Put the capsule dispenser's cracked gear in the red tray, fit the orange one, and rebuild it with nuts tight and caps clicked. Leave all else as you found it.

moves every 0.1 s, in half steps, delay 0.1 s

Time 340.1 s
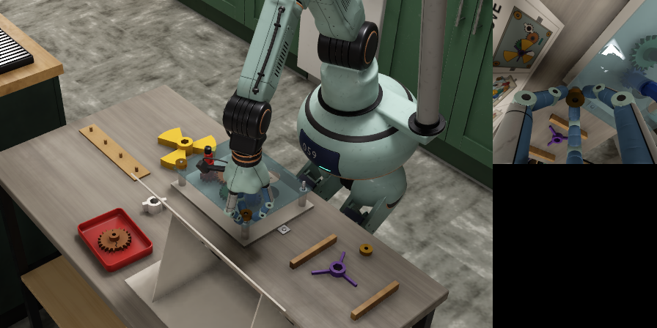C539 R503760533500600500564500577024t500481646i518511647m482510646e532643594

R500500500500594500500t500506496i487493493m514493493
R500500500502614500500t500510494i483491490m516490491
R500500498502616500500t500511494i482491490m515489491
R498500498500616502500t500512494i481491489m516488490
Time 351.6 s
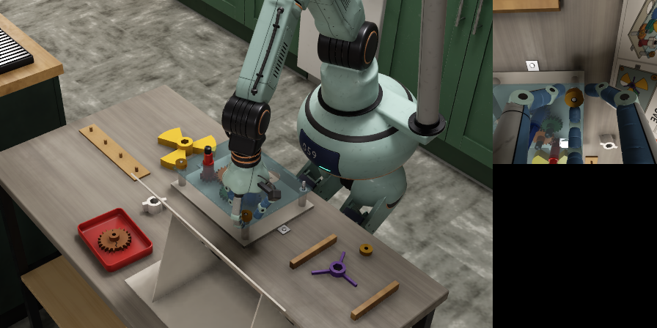C539 R503761533501600500404501473034t500476646i521513646m478513646e532643594

R500500500498382500500
R500500500498384500500
R500500500500384500500
R500500500500384498500
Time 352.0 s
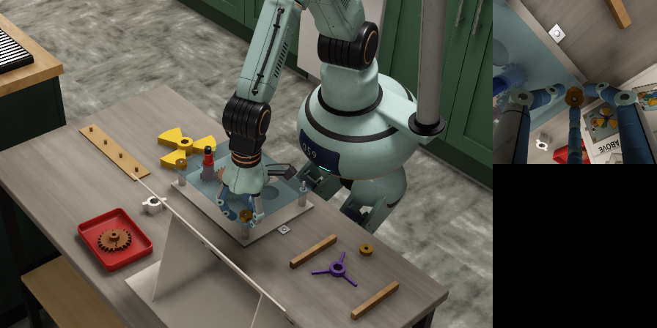C539 R503761533500600500461500408034t500476646i521513646m478513646e532643594

R500500500500384498500
R500500500498384500500
R500500500498384500500
R500500500500384500500
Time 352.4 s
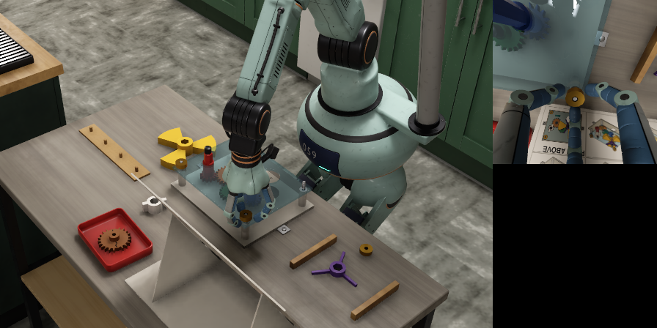C539 R503761533500600500547500412034t500476646i521513646m478513646e532643594

R500500500500384500500
R500500500500382500500
R500500500500384500500
R500500500498384498500
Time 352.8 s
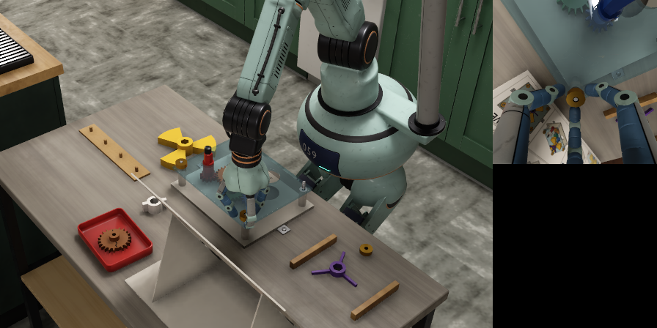C539 R503761533500600500598500480034t500476646i521513646m478513646e532643594

R500500500498382498500t500505500i495497500m505497500
R500500500498384500500t500502500i499499500m502499500
R500500500500392500500t500506498i492495497m509495497
R500500500500434500500t500504500i496497500m504498500
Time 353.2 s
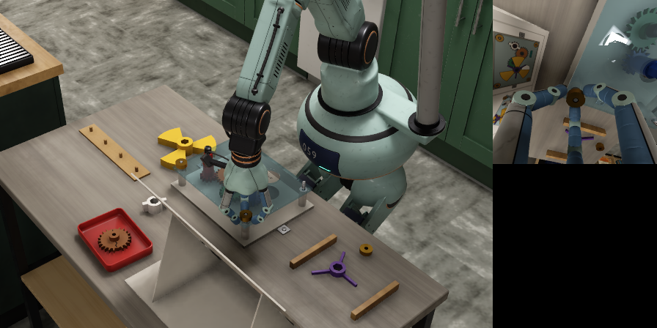C539 R503761533500600500578500563028t500478646i519511646m481511646e532643594

R500500500500484500500i497498501m500500501
R500500500500546500500t500501500i498499499m503499499
R500500500500594500500t500506497i489494494m512494494
R500500500500612500500t500513493i481490488m519489489
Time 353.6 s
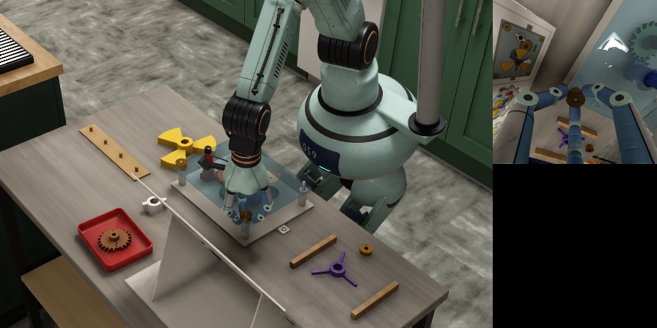C539 R503761533500600500581500559024t500481646i518509646m483510646e532643594

R500500500502618502500t500514493i479491488m519488488
R500500498502618502500
R500498498500618500500i479493489m518488489
R500498498500616500500
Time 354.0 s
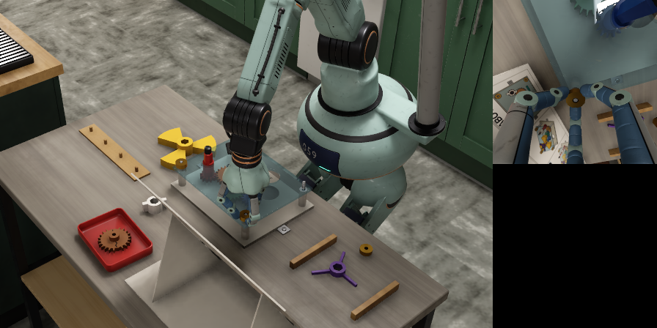C539 R503761534500600500597500474021t500482645i517507645m485510645e532643594

R500498498502618500500
R500498498502616500500i478494488m517488489
R500498498500616502500
R500498498500616502500
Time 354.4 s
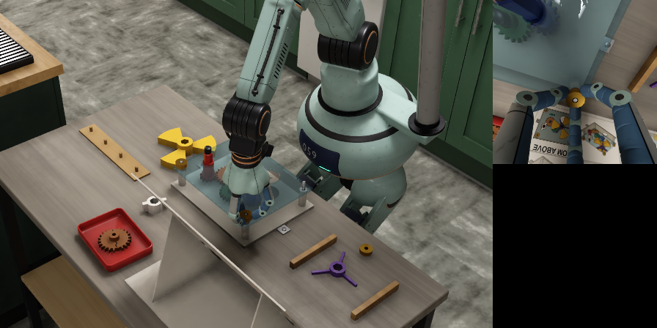C539 R503761534500600500530500405020t500482645i517507645m484509645e532643594

R498498498500618500500i478495489
R498498498500618500500
R498498498500618500500
R498498498500618500500
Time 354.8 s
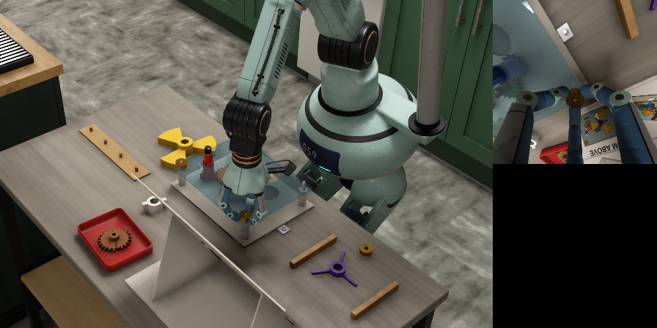C539 R503761534500600500454500411020t500482645i516507645m484509645e532643594

R498498498502618502500
R498498498502616502500
R498498500500618500500t500513493i479496489m518488489
R498498500500618500500
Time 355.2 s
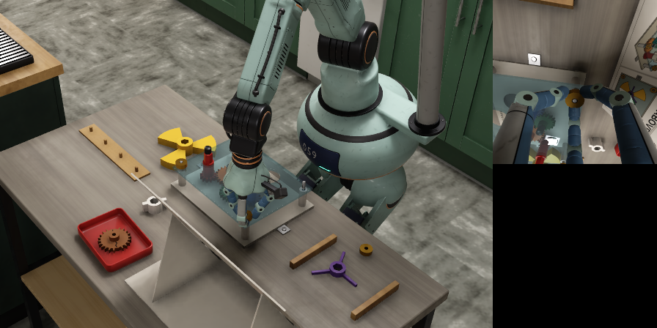C539 R503761533500600500402501480020t500482645i516508645m483509645e532644593

R498498500500616502500
R498498500502618502500
R498498502502616500500
R500498502500616500500
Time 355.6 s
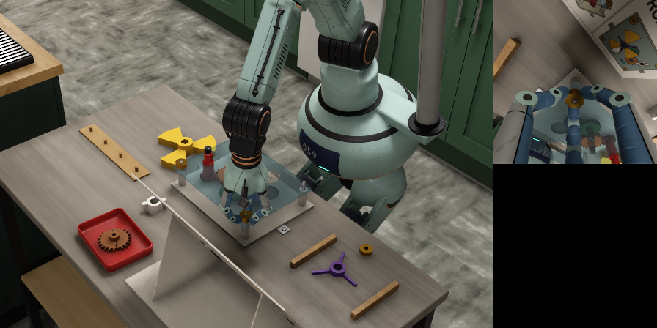C539 R503761533501600500423500564021t500482645i515509645m482508645e532644593

R500498502500616502500
R500498502502618502500
R500498500502610500500i481494490m520490489
R502498500500568500500
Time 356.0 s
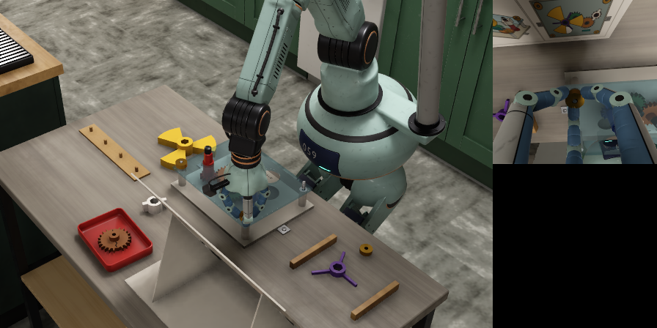C539 R503762533500600500500500600021t500482645i515509645m482508645e532643594

R502498500500524500500
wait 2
Rt500509496i485495493m515492492
Rt500503499i495498498m505497498
Rt500499500i501501500m499500500
Rt500497500i502502500m497501500
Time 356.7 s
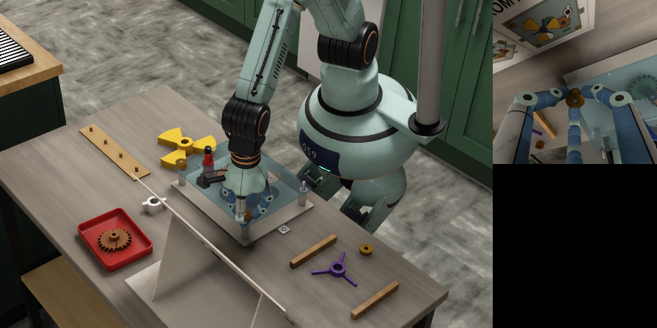C539 R503761533501600500520500598023t500481645i517509646m482509646e532643594

Rm498501500
hold
R500500500500492500500
R500500500500450500500
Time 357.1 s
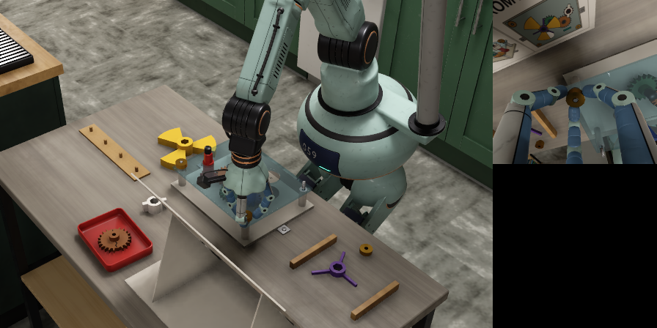C539 R503761533501600500518500598027t500479645i518511646m480510646e532643594

R500500500498406500500
R500500500498386500500t500499500i502501500m499501500
R500500500498384500500
R500500500500384500500t500498500
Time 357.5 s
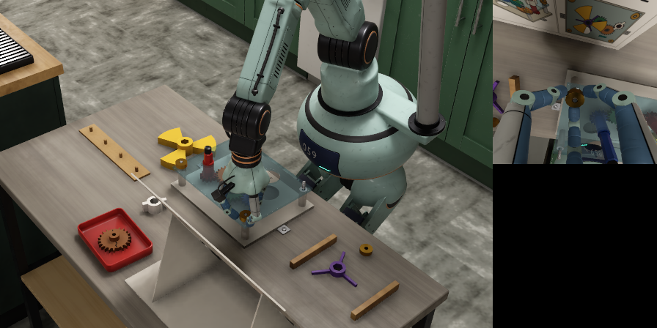C539 R503761533500600500451501587028t500479645i519511646m480511646e532643594

R500500500500384500500t500498501i502501501m499501501
R500500500500384498500t500498501
R500500500498382498500t500498501
R500500500498382498500m500501500
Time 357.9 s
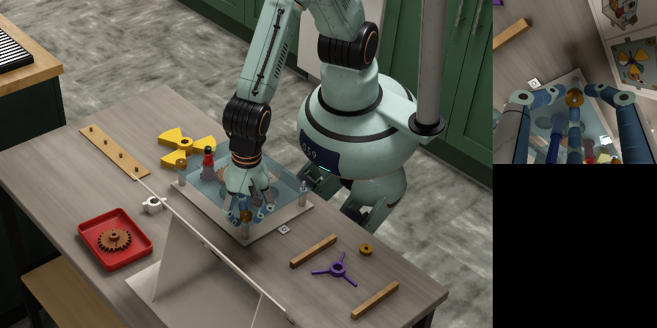C539 R503761533500600500402500518032t500476646i521512646m478512647e532643593

R500500500500384500500i501500500
R498500500500382500500
R500500500498382498500
R500500500498384498500
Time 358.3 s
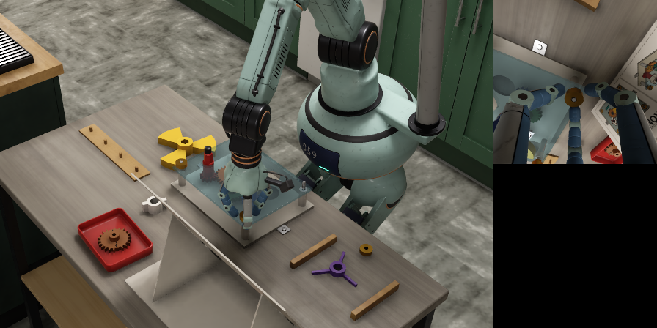C539 R503761533501600500433500426033t500475646i521512646m479512647e532643594

R500500500500384500500
R500500500500384500500
R500500500498382500500
R500500500498382500500
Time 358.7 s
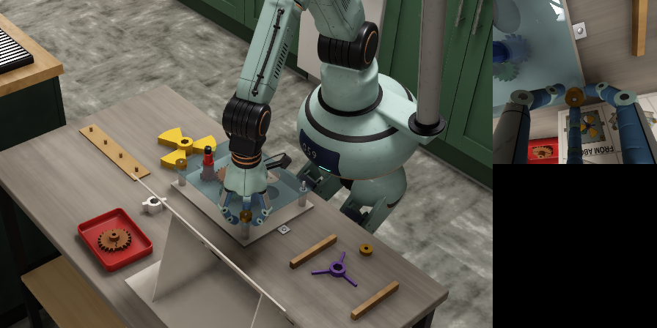C539 R503761533500600500504500400033t500475646i522512646m479512647e532643593

R500500500500384500500
R500500500500384500500
R500500500500382500500
R500500500500384500500
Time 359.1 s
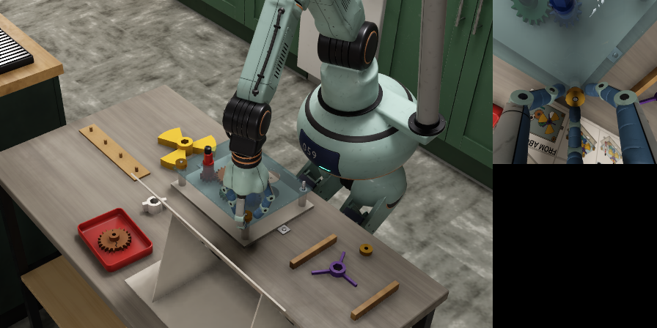C539 R503761533500600500580500440033t500475646i522512646m479512647e532643594

R500500500500382498500
R500500500498384498500
R500500500498384500500t500505500i495497500m505497500
R500500500498384500500t500502500i498499499m502499499
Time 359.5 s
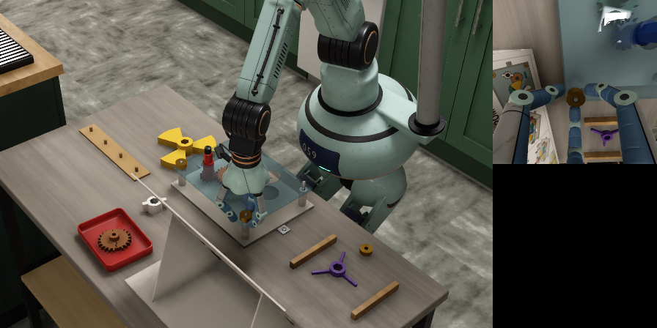C539 R503761533500600500597500524033t500476646i522512646m479512647e532643594

R500500500500390500500t500506497i491495496m509495496
R500500500500432500500t500504500i496498500m504498500
R500500500500486500500t500503501i502501501m498501501
R500498500500542500500t500498501i500499500m501501500
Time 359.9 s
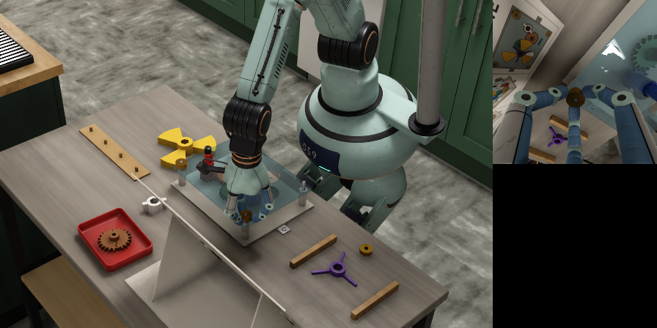C539 R503761533500600500564500577024t500481646i517511646m482509646e532643594

R500500500500588500500t500504497i491494495m510496495
R500502500500608500500t500511494i483490491m517490491
R500500500502612500500t500514493i480490489m519488489
R500500500502610500500
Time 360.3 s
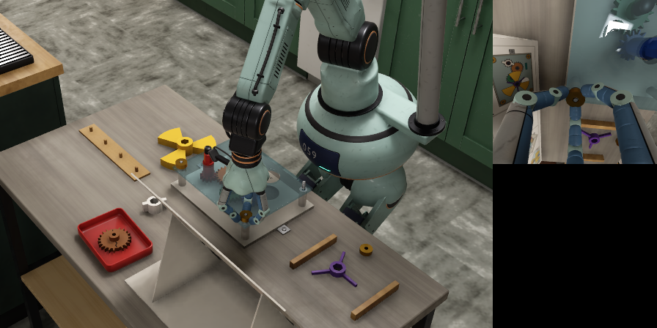C539 R503761533500600500598500522021t500482645i518507645m484510645e532643594

R500500500500610502500i480493490
R500498500500612502500m517489490
R500500498502610500500i480494490m517488490
R500500498502610500500
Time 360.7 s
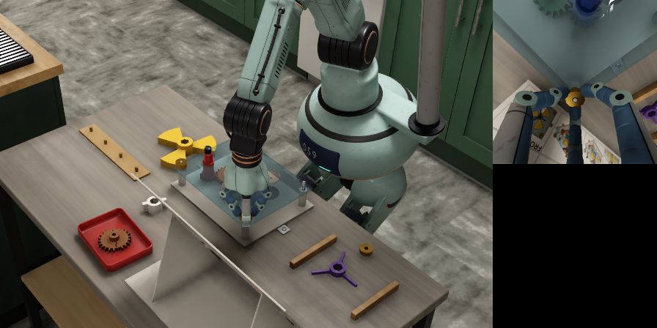C539 R503761534500600500581500442021t500482645i517507645m485510645e532643594

R500498498500612500500
R500498498500612500500
R498500498500612500500
R498500498502610500500
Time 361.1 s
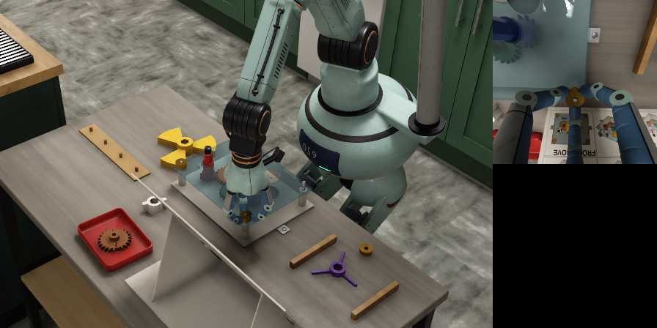C539 R503761534500600500510500401021t500481645i517507645m484509645e532643594

R498498498502610500500i480495490m516489490
R498498498500610502500
R498498498500612502500
R498500498500610500500
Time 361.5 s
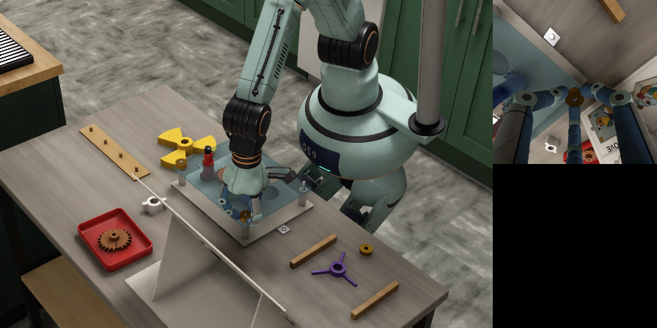C539 R503761534500600500433500426021t500481645i517507645m484509645e532643593

R498500500500610500500
R498498500500612500500i480496490
R498498498502612500500
R500498500502612500500i479499490m515486489
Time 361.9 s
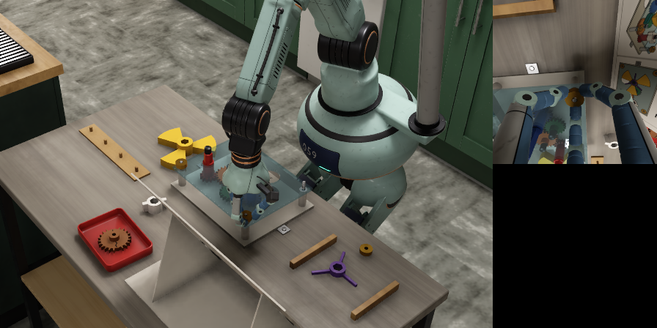C539 R503761534501600500400501501021t500482645i518505645m485511645e532643594

R500500500500612502500
R498500500500612502500i477503490m513481489
R498498500502612500500i476505490m512478489
R500500500502614500500i479503491m510475489
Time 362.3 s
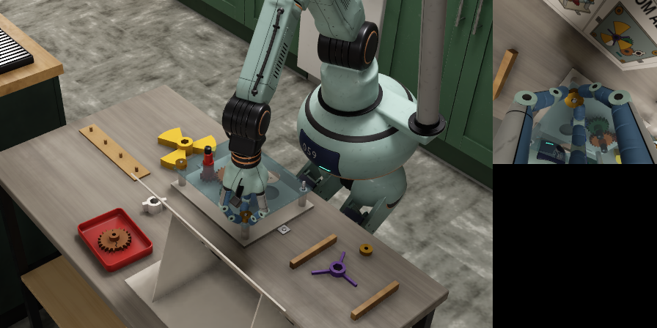C539 R503761533500600499434501575020t500482645i514506644m488516645e532643594

R504500502502604500500i483502493m508473489
R506498502500564500500i483504494m507470489
R506500500500526500500
Rt500515493i486499493
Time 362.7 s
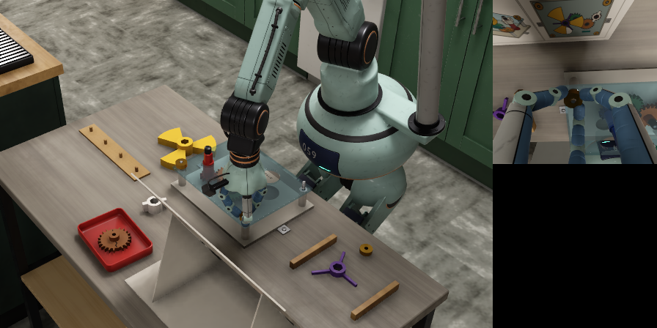C539 R502761534501600499488501599020t500480645i512510644m488514645e532643594

hold
Rt500512494i490498495m509481491
Rt500504499i497499499m503494498
Rt500499500i501501500m499500500
R504500498t500497500i502502500m497501500
Rt500495500i502502500m495500500
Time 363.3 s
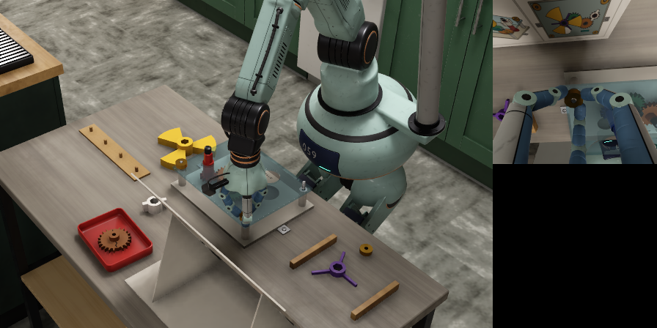C539 R503761534500600499490501599022t500480646i513511645m489517645e532643594

Rm496500500
Rt500499500i501501500m497500500
hold
hold
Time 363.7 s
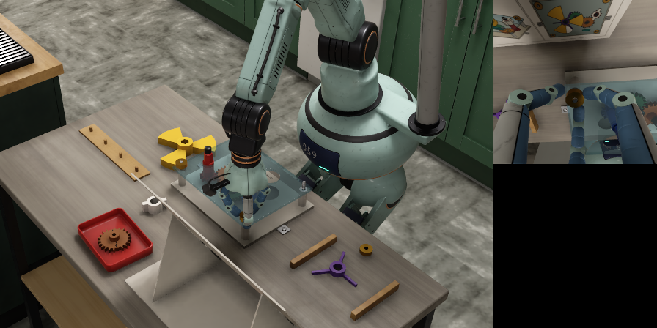C539 R503761533501600500490501599030t500476646i516513645m483517645e532643594

hold
R500482500
R500466500500494500500t500499501i503501501m497499501
R504458500500462500500t500498500i505501501m495498501
R506456498500428500500t500498500i506501501m495497501
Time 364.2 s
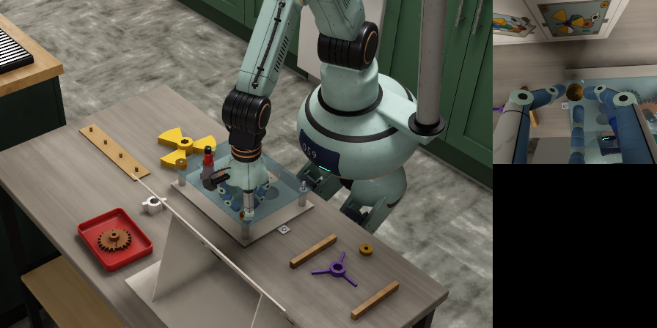C539 R503757534501600500484501599031t500476646i517513645m482516645e533642595

R514462497500408500500t500498500i504500501m496498501
R524472496500398500500i503500501
R534486494500396498500
R545498493500396498500
